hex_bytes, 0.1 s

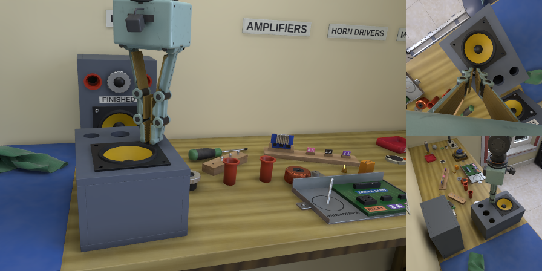R -90 210 660, 0 100 0, -92 0 39, 8. Camera 369, 2 31 95, 100 -5 0

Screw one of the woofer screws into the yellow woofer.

8008008007FF7FFA0DF43
